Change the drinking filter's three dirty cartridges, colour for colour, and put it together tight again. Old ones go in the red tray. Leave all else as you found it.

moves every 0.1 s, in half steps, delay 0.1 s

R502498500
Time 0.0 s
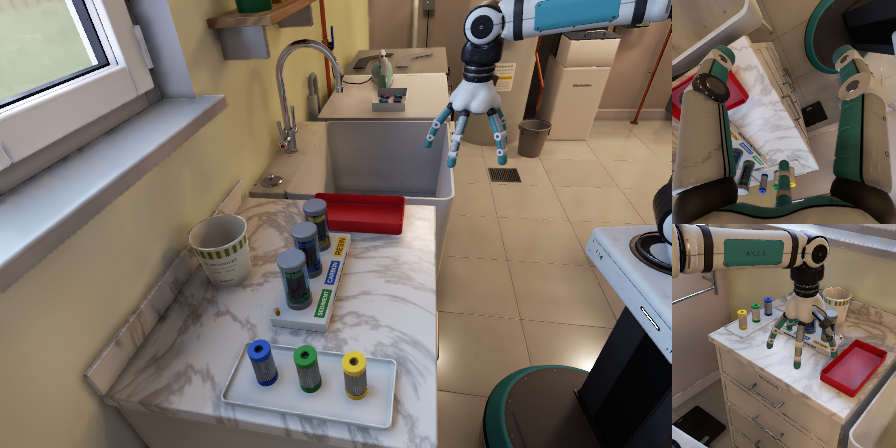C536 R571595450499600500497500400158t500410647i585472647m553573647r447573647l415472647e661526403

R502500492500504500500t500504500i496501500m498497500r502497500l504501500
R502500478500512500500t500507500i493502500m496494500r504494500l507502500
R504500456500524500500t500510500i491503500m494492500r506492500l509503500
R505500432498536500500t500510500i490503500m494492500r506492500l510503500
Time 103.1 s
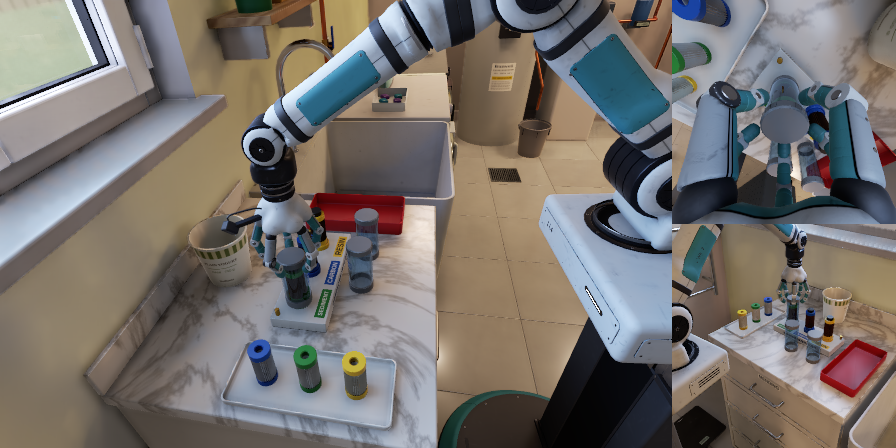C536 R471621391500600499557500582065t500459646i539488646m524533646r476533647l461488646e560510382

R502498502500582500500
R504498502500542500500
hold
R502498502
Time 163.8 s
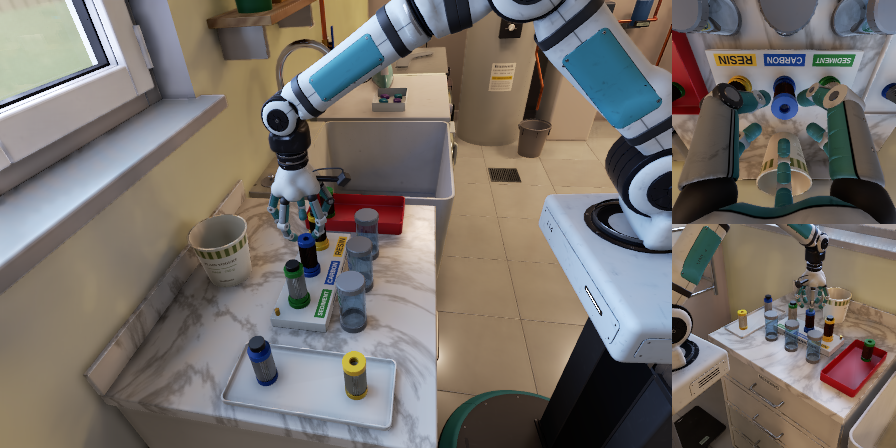C536 R475618415500600500409500458062t500461647i537488646m523531646r477532647l463488647e563509392

hold
R502508500t500502500i499501500m499499500r501499500l502501500
R502522500t500506500i496502500m497496500r503496500l505502500
R502534502
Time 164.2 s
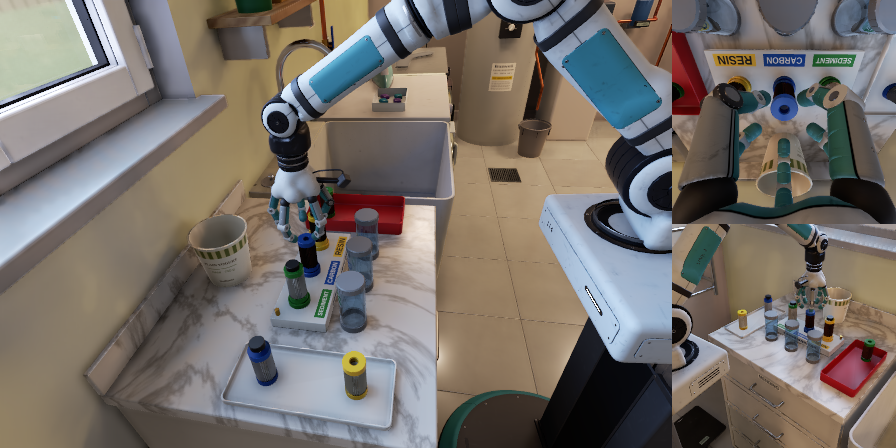C536 R475620415500600500409500458060t500462647i536488646m523531646r477531647l464488647e563509392

R502538502t500506500i496501500m497496500r503496500l505501500
R504532500t500506500i495501500m497496500r503496500l505501500
R502520500t500505500m497496500r503496500l505501500
R502510500t500506500i496501500m497496500r503496500l505502500
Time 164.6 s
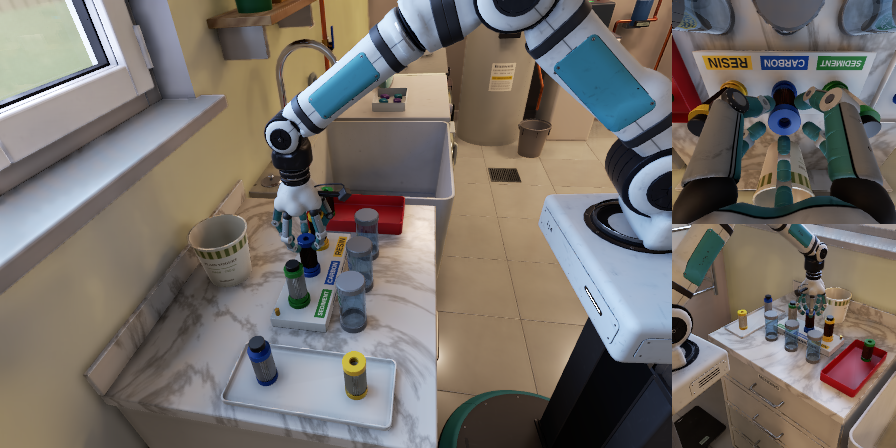C536 R475627415500600500409500458047t500470647i531490647m519526647r481526647l470490647e560512392

Rt500505500i495502500m497496500r503496500l505502500
Rt500501500m497496500r503496500l505502500
Ri495502500m497496500r503496500l505502500
R502498500i495502500m497496500r503496500l505502500
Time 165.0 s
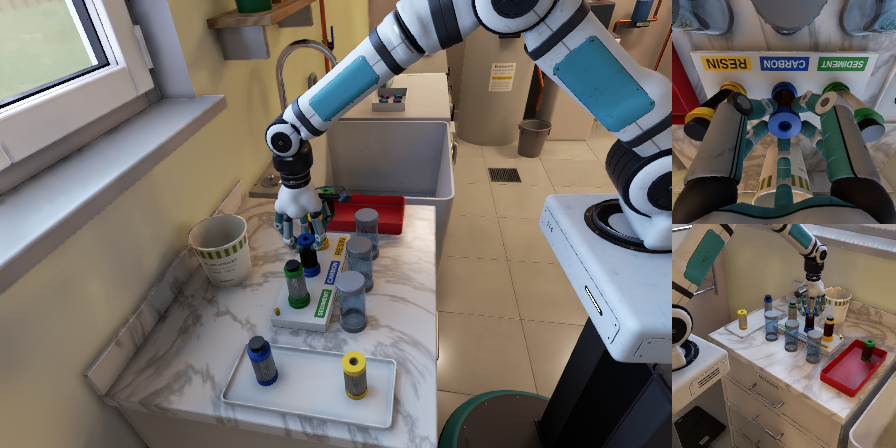C536 R475628415500600500409500458038t500473647i527491647m516522647r484522647l475492647e560512392

Rt500502499i499500499m499499499r501499499l501500499
Rt500515493i483506491m489486491r510486491l518506490
Rt500526485i468511478m480473478r520473478l533511477
Rt500533478i459513466m474465466r525465466l542514465
Ri459512468r525466468l540513467
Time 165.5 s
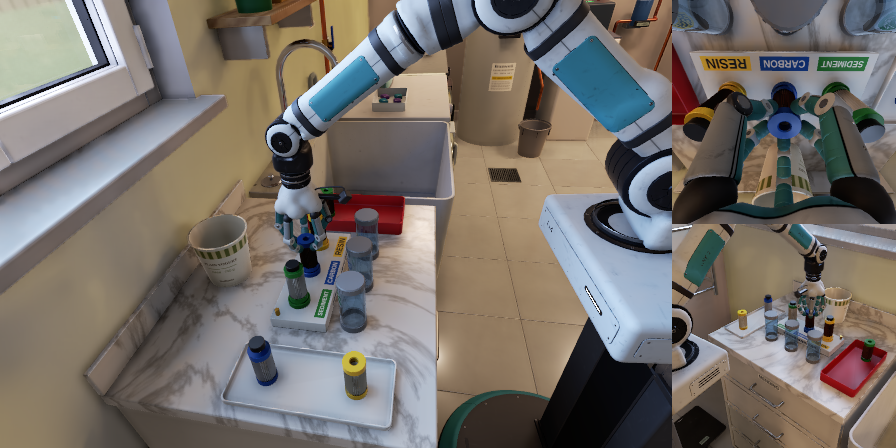C536 R475629415500600500409500458034t500475646i525493646m515520646r485520646l477493646e560512392

Rt500530480r525467468
hold
hold
hold
R502494500
R502492500
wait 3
R502478500
R502460500i459511468r526468468
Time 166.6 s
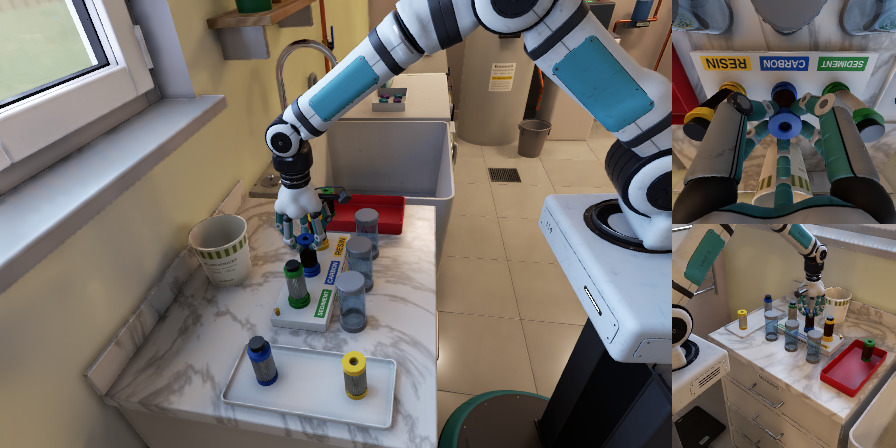C536 R475628415500600500409500458033t500476645i524493645m515520646r485519645l478493646e560512392

R504438500
R504414504
R510400518498496500500
R518404536498490500500
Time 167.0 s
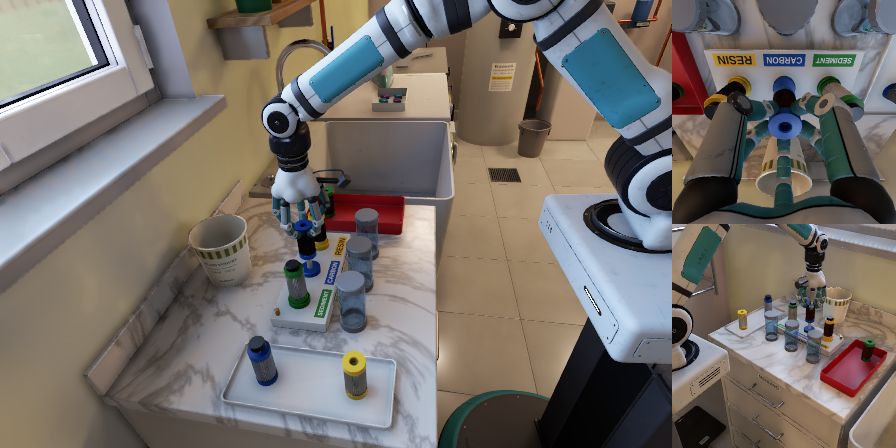C536 R475616415500600500409500458033t500476645i524493645m515520646r486519645l478493646e564508391

R526422558500484500500
R533436574500480498500
R541458588500476498500
R545482596500472500500
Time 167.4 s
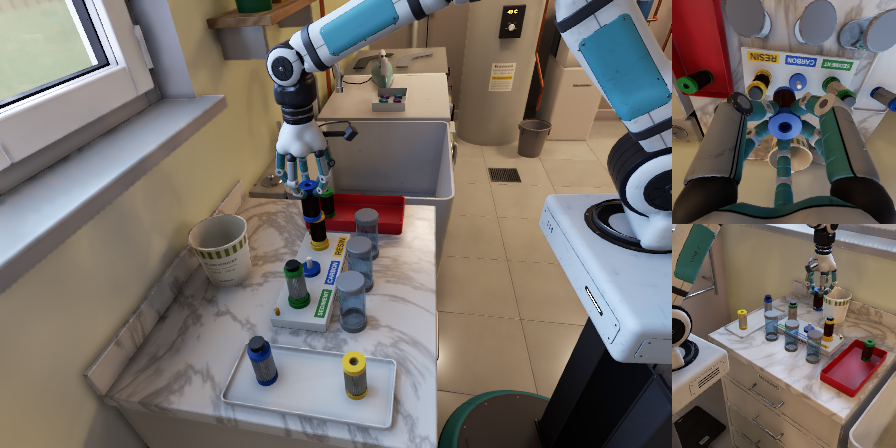C536 R481598426500600500415500448033t500476645i524493645m515520646r486519645l478493646e572503394

R545510598500472500500
R543532594500474500500
R543546590502474500500
R541550588502474500500t500530481i459510469
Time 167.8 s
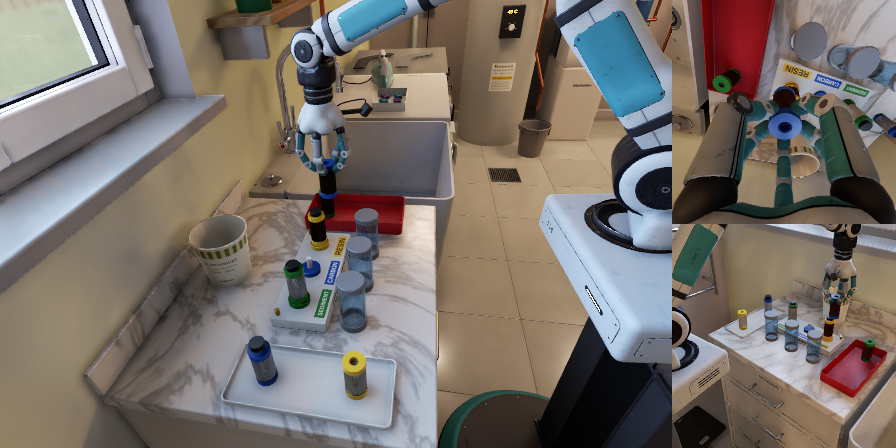C536 R490599447500600499427499432033t500476645i524493645m515520646r486519645l478493646e574503402

R541550588502476500500
R541552586502476500500
R539554578500478500500r526469469
R530560564500482500500
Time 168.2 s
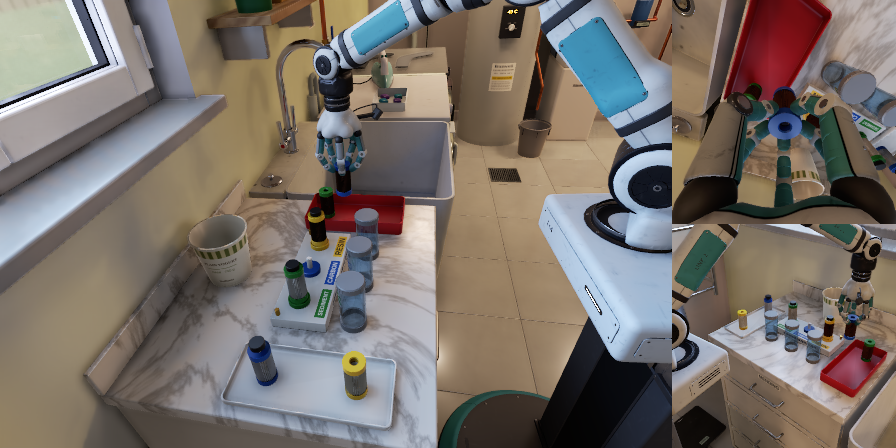C536 R499611467500600500442500419032t500476646i524493646m515520646r486519645l478493646e574508411

R520572542502488500500
R512582522502492500500
R506578508
R504564500
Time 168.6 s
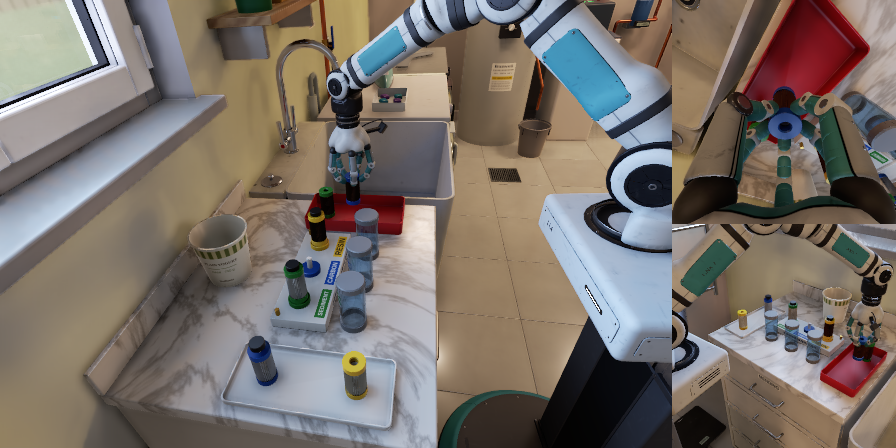C536 R503628477500600500451500413033t500476646i524493646m515520646r486519645l478494646e571515419

R504542496
R502522496
R502508498
hold
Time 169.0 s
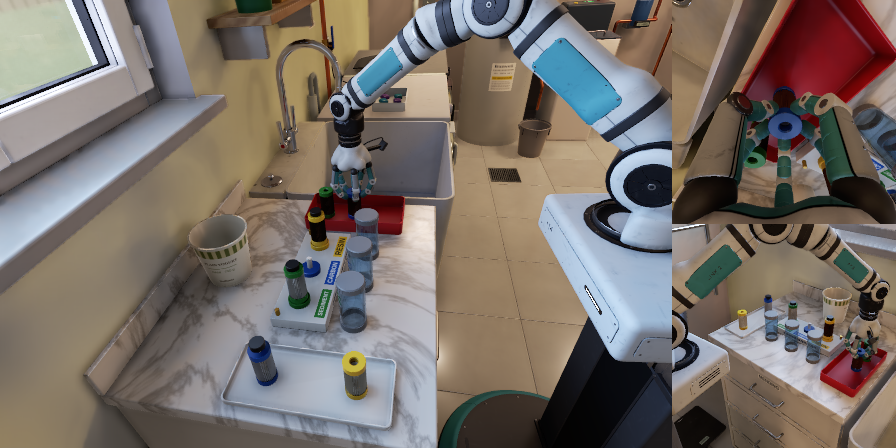C536 R504638478500600500451500413033t500476645i524493645m515520646r486519645l478494646e568520422

hold
R502502498t500523487i467508478m478473477r521475478l532509478
Rt500508496i487503494m491490494r508490494l512504494
R502500498t500499500i500500501m500500501r500500501l500500501
Ri501500500m501500500r500501500l499500500
R502500498
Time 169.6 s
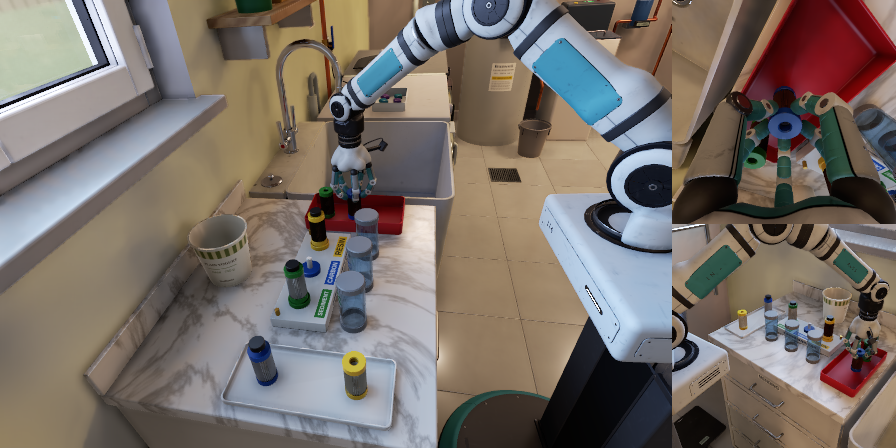C536 R504638478500600500451500413035t500475646i526492646m516521646r486520646l477493646e568520422

R502498498t500500499i500500499m500500499r500500499l500500499
R502496498t500498499i501499499m501502499r499502499l498499499
R502490498t500493500i506498500m503506500r495506500l492497500
R502474498t500487501i511496500m506510500r492510500l487495500
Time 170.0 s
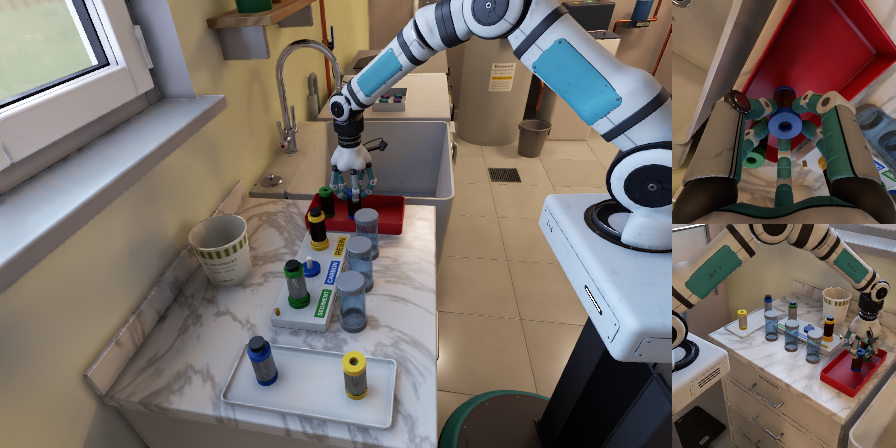C536 R504638478500600500451500413039t500473646i527492646m518522646r485522646l476493646e568520422

R502458498t500487501i512496501m506510501r492511501l487495501
R500438488500502500500i508497500
R494422476500504500500t500497500
R486426454500506500500i501499500m501502500r499501500
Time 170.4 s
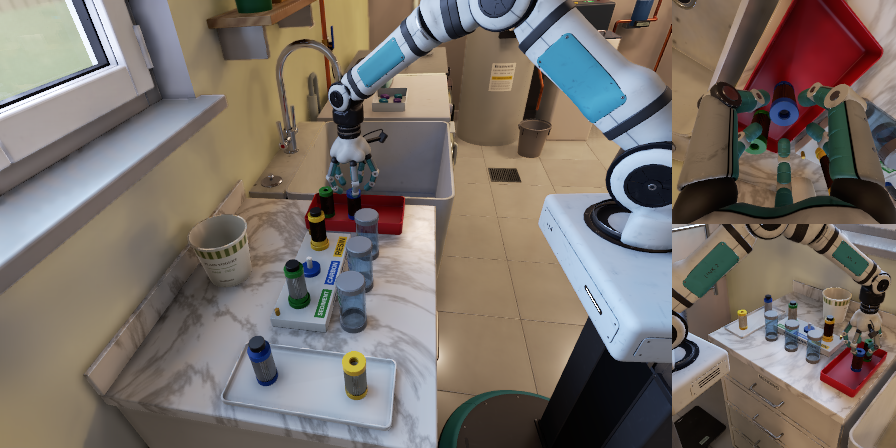C536 R503628476500600500450500413065t500459646i539488646m524532647r476533646l462487647e571513417

R479444432500508500500l499500500
R473466414500512500500
R469480406498514500500
R467488400498514500500
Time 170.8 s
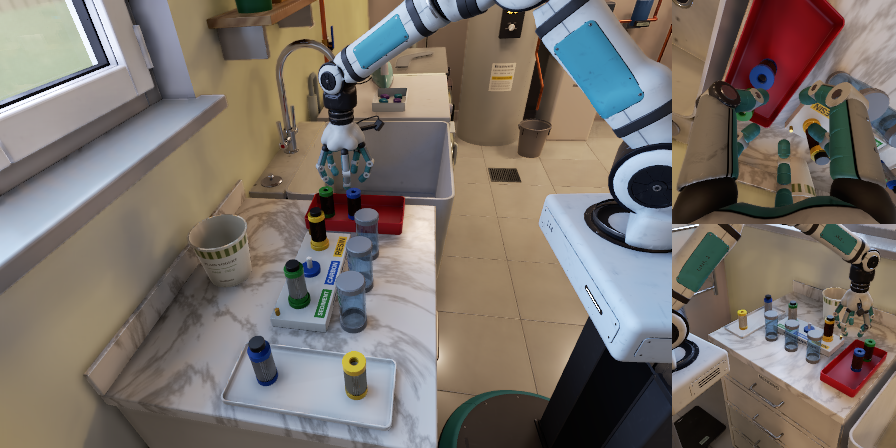C536 R498618463500600501445500417066t500459646i540487646m524533647r476533646l461487647e572508410

R467490398500514500500
R465492398500514500500
R465490398498514500500
R465490398498514500500
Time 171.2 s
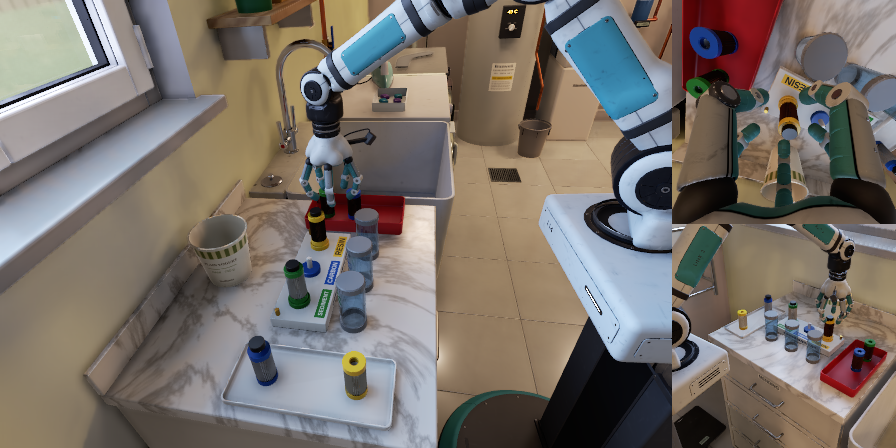C536 R490616441500600501436501423066t500459646i540487646m524534647r476533646l461487647e571505401

R467492398500514500500
R467492400500514500500
R467490400498514502500
R467490400498514502500
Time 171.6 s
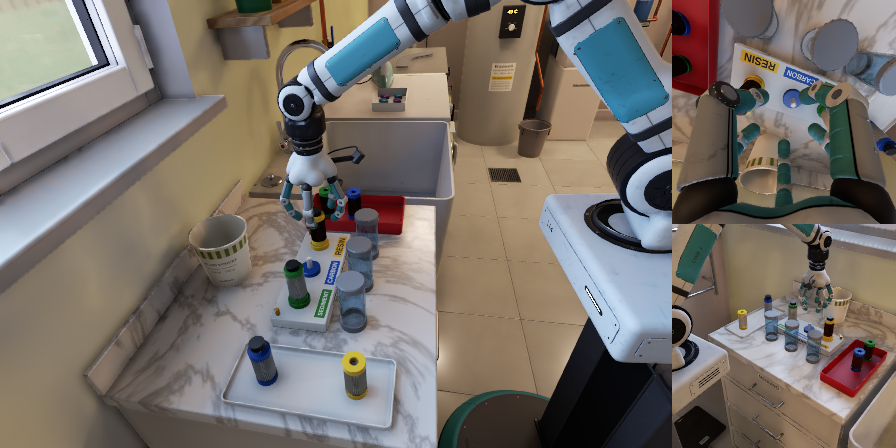C536 R482614418501600501428501431066t500459646i540487646m524534647r476533646l461487647e569504392

R467490400498514500500
R465490398500514500500
R465490400500514500500
R467490400498514500500
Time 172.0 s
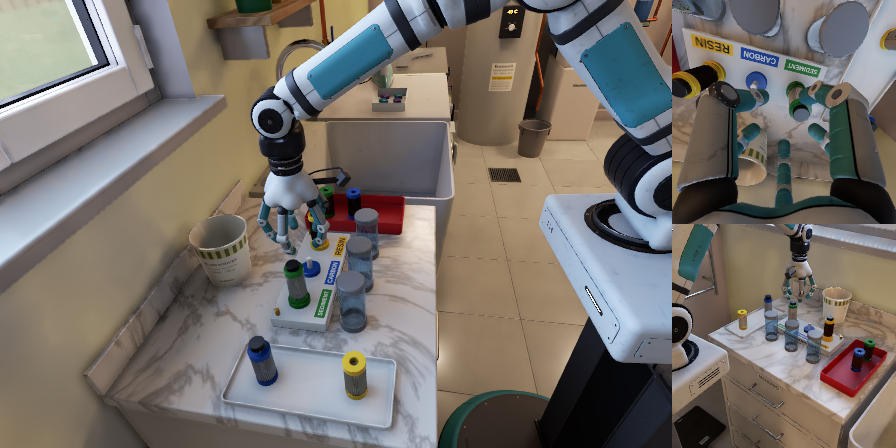C536 R474612396500600501420501439066t500459646i540487646m524534647r476533646l461487647e565506384

R467490400498514502500
R467490400498514502500
R467492402498514500500
R469504410500514500500
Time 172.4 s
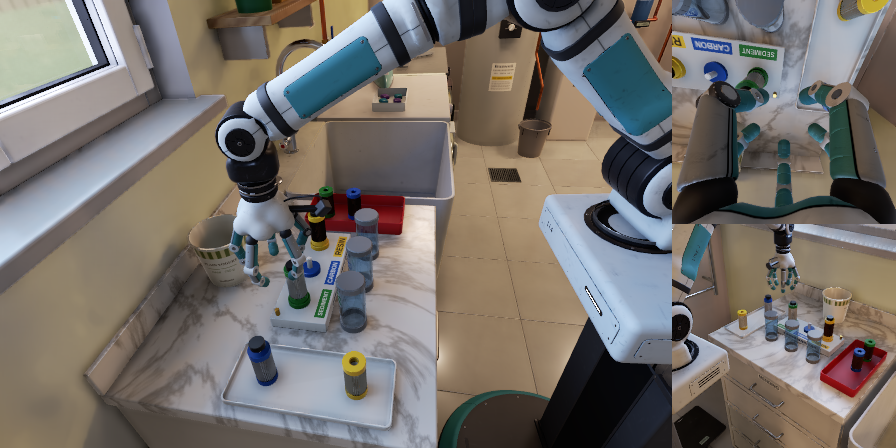C536 R466610373500600500414500449066t500459646i540487646m524534647r476533646l461487647e561509375

R471520418500512500500
R478542434498508500500
R484558450498506502500
R492554472498504502500
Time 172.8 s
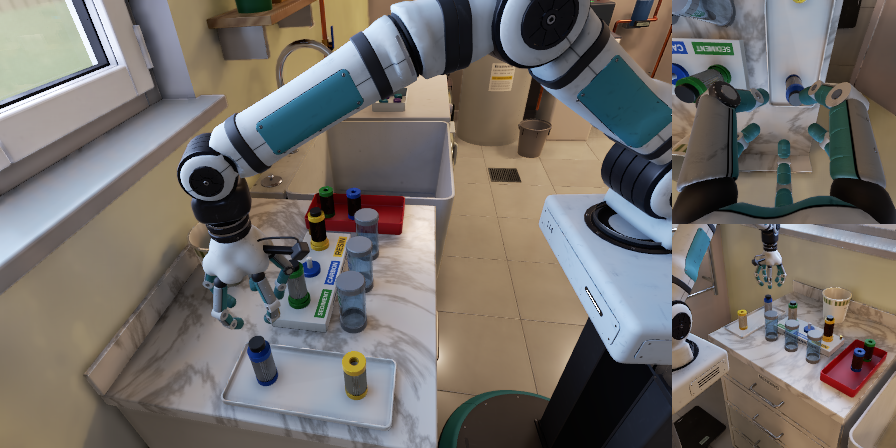C536 R459615355501600500410501456066t500459646i540487646m524534647r476533646l461487647e554517367

R500540490
R502520500
R504506502
hold
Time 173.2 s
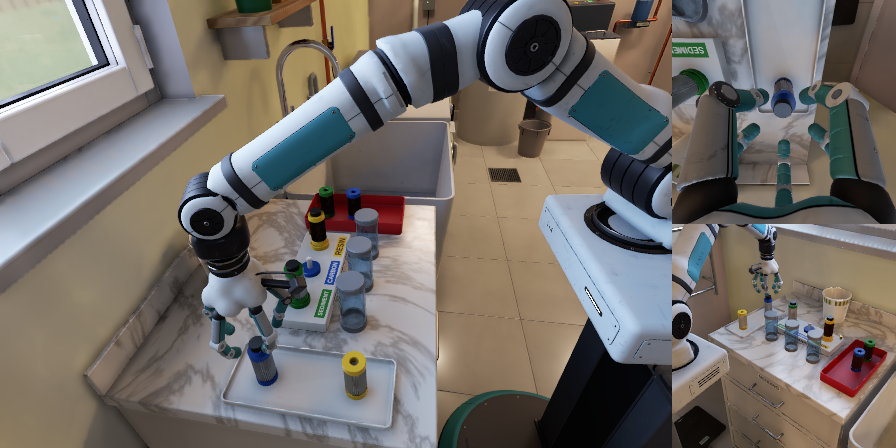C536 R457625350500600500409500458066t500459646i540487646m524534647r476533646l461487647e550522365

hold
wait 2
R502498504
hold
R502500504500502500500
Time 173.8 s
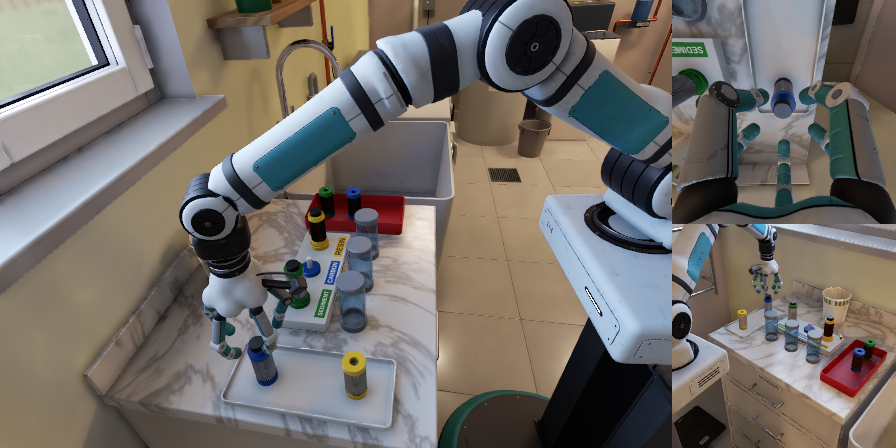C536 R457625350500600500409500458066t500459646i540487646m524534647r476533646l461487647e550521365

hold
hold
hold
R504510502t500503500i497501500m498497500r502498500l504501500
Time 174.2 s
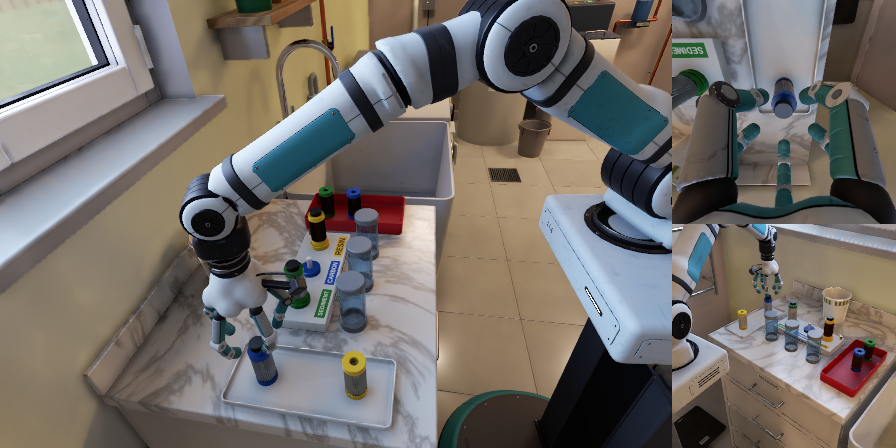C536 R457625351500600500409500459066t500459646i540487646m524534647r476533646l461487647e550522365

R504526502t500505500i496502500m497496500r503496500l505502500
R502544502m497496500
R502552502t500504500i496501500m497496500r502496500l505502500
R502542502t500504500i496501500m497496500r502496500l505502500
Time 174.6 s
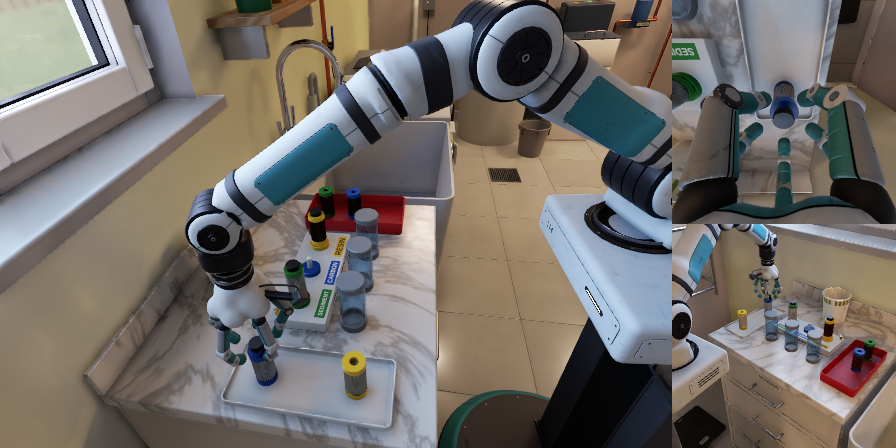C536 R457633351500600500409500459058t500463646i536488646m522530647r478530646l465489647e548524365

R502526502t500504500i496501500m497496500r503496500l505501500
R504510502t500504500i496501500m497495500r503497500l505501500
R504502502t500504500i496501500m497495500r503496500l505501500
Rt500504500i496501500m497495500r503496500l505502500
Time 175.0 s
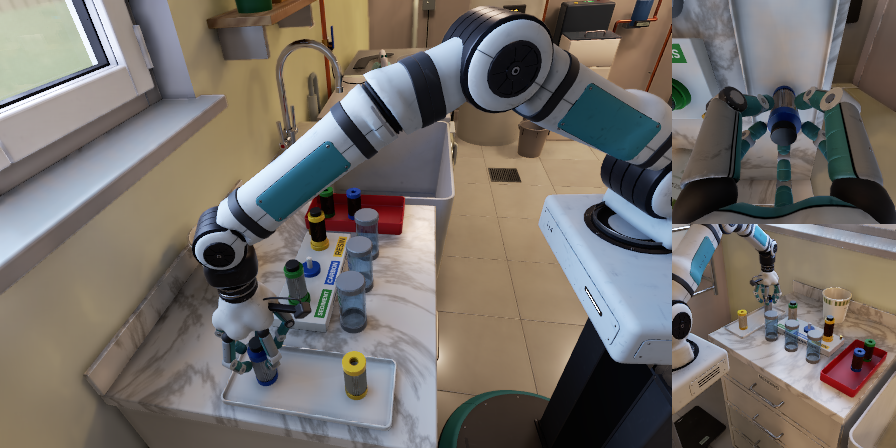C536 R457638351500600500409500459047t500468646i532490646m518525647r481526646l471490647e547527365

Rt500504500i496501500m496496500r503496500l505502500
Rt500504500i496502500m496496500r503496500l505502500
Rt500504500i496502500m496495500r503496500l505502500
Rt500502500i496502500m500499499r503496500l501500499
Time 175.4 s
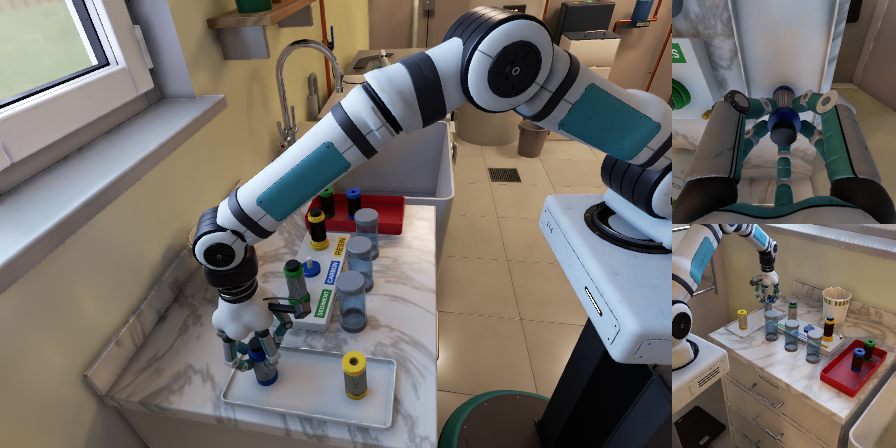C536 R457638351500600500409500459038t500473647i527491646m515521648r484522647l475492647e547527365

Rt500499500i496501500m500500499r500500499
Rt500512494i484505492m488484490r510486491l519506490
Rt500524486i470510480m478471477r519473479l534511478
Rt500532479i460513467m473463465r526465467l543515465
Rr525466468
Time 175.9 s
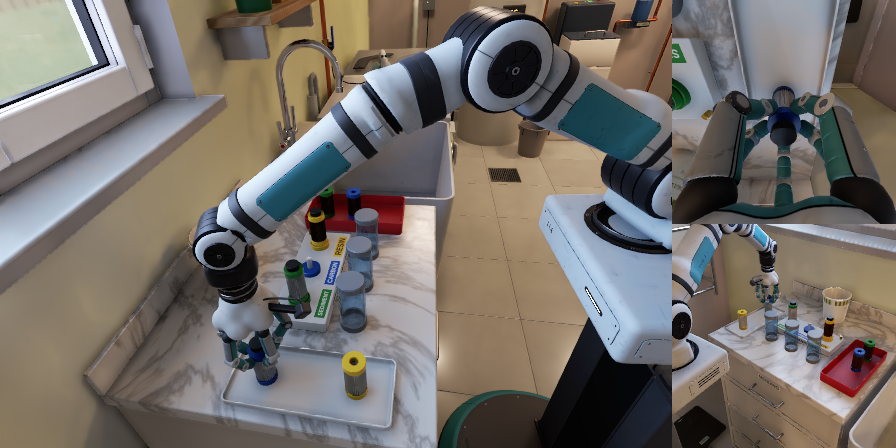C536 R457638351500600500409500459033t500474646i525492646m515520646r486519646l477492646e546527365

Ri461512469l541515466
hold
R502494502t500530481i461511469
R502480502
R502464504
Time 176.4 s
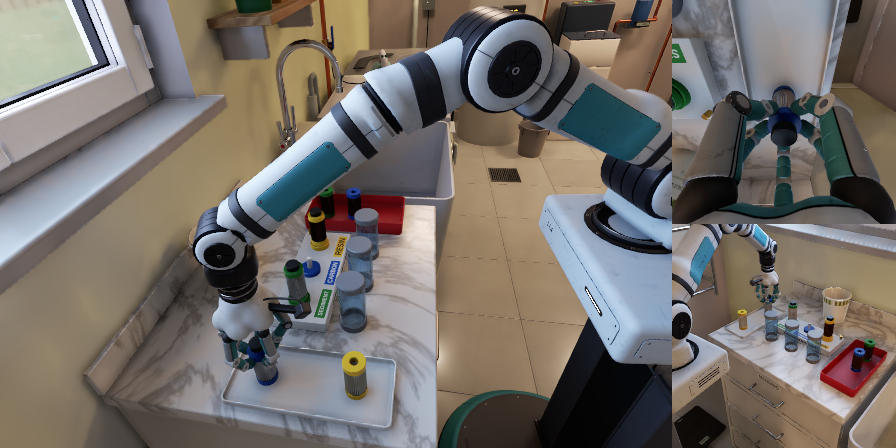C536 R457638351500600500409500459032t500475645i524493645m515519646r486519645l478493646e547527365

R506440512
R510422524
R514416546
R518420566
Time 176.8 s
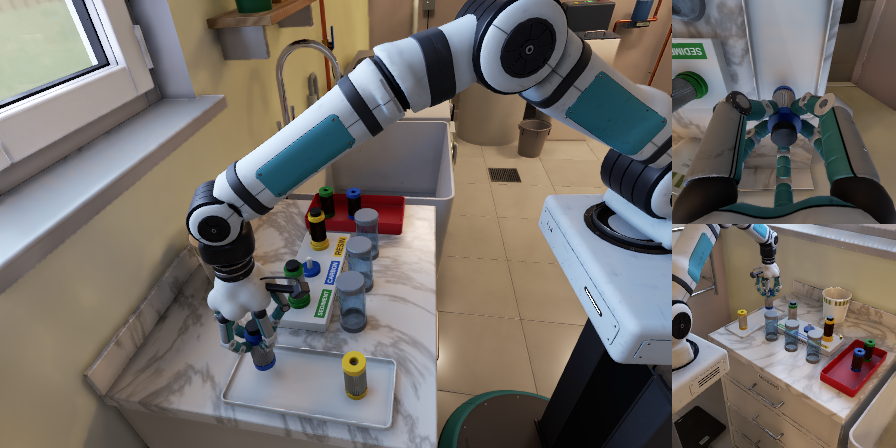C536 R458626353500600500409500459032t500475645i524493645m515519646r486519645l478493646e551521366

R523422576i460511469m472465466r526468469l540514467
R523424578
R523424578
R525424580
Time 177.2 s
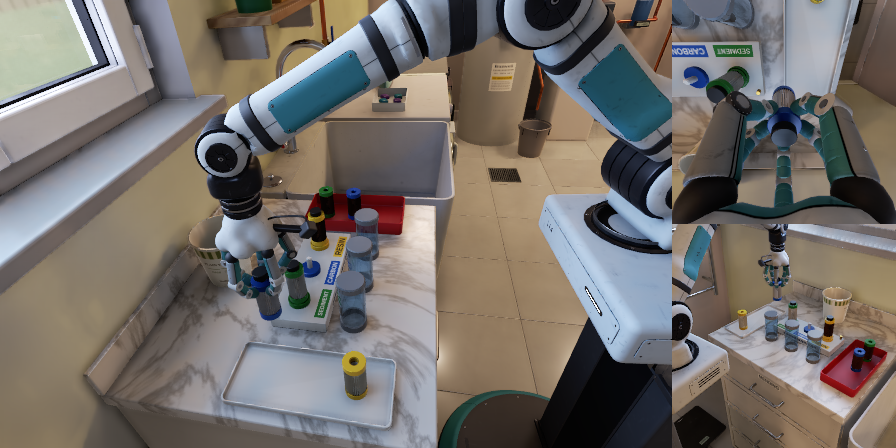C536 R462609368500600499409500459032t500475645i524493646m515519646r486519645l478493646e558511373

R527432586
R527446592
R529472598
R529498602502498500500
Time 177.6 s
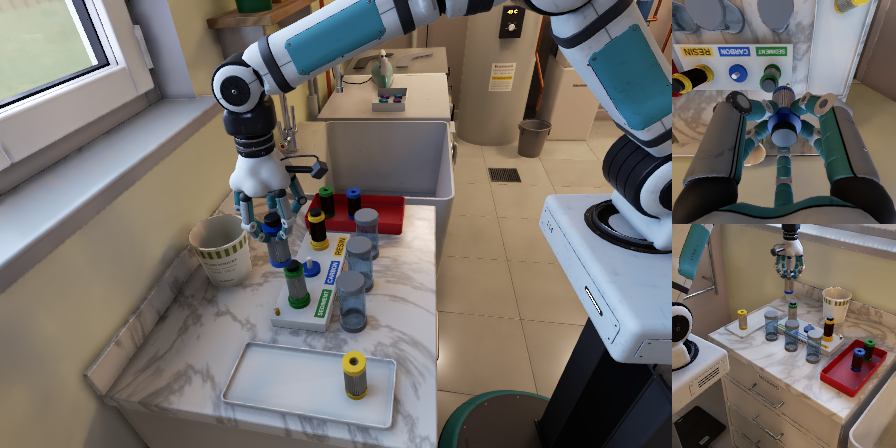C536 R468595387500600499409500459032t500475645i524493646m515519646r486519645l478493646e566505380

R527526600
R525550590
R521572570
R516578548
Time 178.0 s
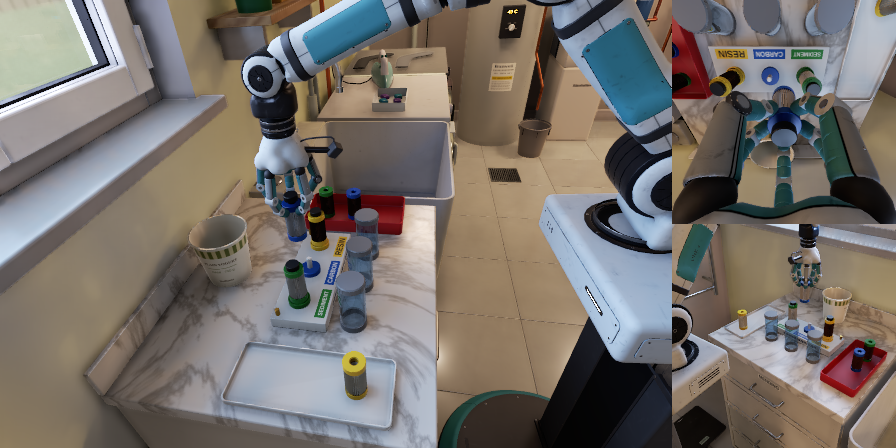C536 R473600408500600500409500458032t500475645i524493646m515519646r486519645l478493646e568504388

R510566526
R506546510i460510468
R504522502
hold
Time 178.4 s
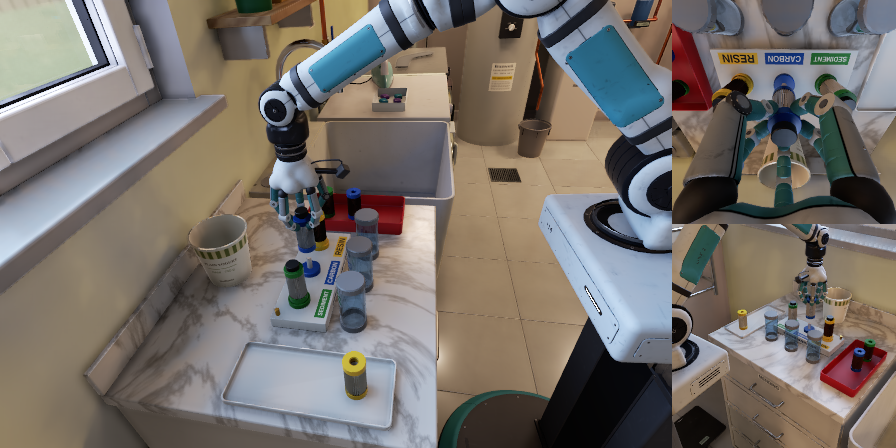C536 R475615415500600500409500458032t500475645i524493645m515519646r486519645l478493646e564508391

hold
hold
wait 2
R502498498
hold
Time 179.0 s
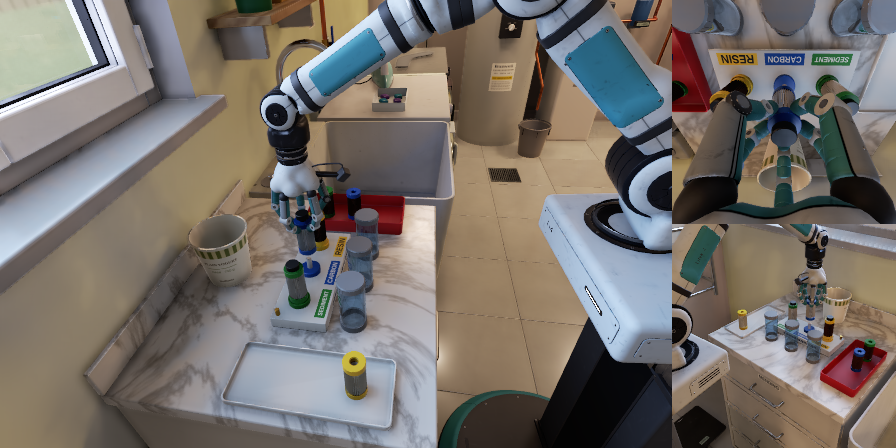C536 R475616415500600500409500458032t500475645i524493645m515519646r486519645l478493646e564508391

R502498500
hold
Rm471466466r526468469l540514468
R502506502
R502520502
R504528502
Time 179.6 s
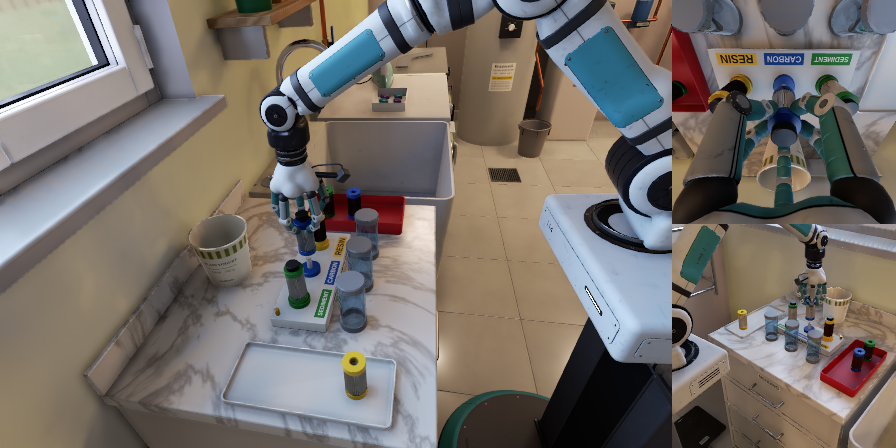C536 R475616415500600500409500458032t500475645i524493645m514519646r486519645l478493646e564508391

R504528500
R502524500
R502522500
R504522500
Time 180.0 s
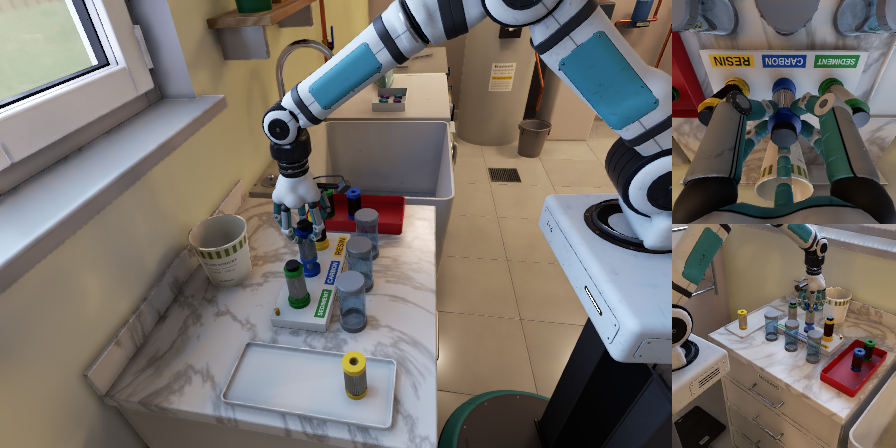C536 R475623415500600500409500458032t500475645i524493645m514519646r486519645l478493646e562510392

R504528502
R502530502
R504530500
R504530500
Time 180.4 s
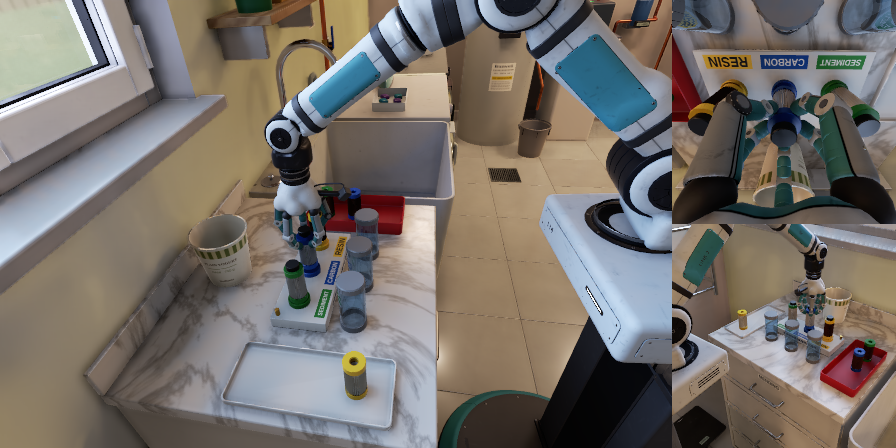C536 R475627415500600500409500458032t500475645i524493645m514519646r486519645l478493646e560512392

R504530500
R504532500i461512470m474464466r524466468l541514466
hold
hold
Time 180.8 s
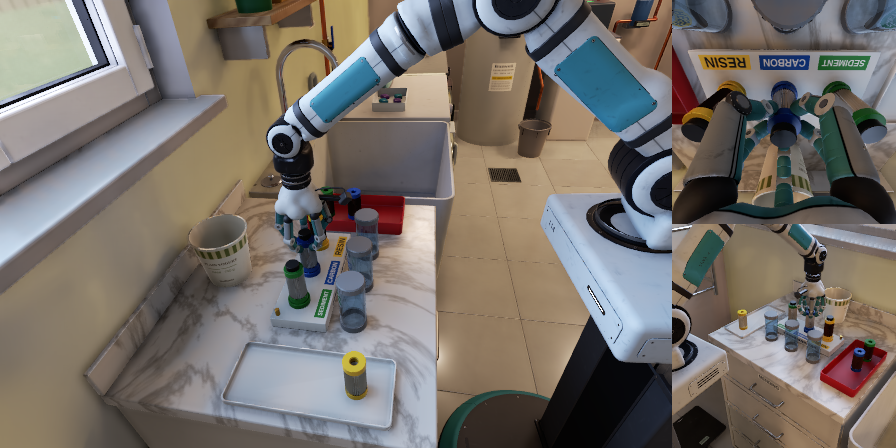C536 R475629415499600501409499458032t500475645i524493645m514519646r486519645l478493646e559513393

R504518500t500516492i478507488m485479486r515481487l524508486
R504504500t500501500i499500500m499500500r501500500l501500500
R504502500t500499500i500499500m499500500r500501500l500500501
Rm500501500l500500499
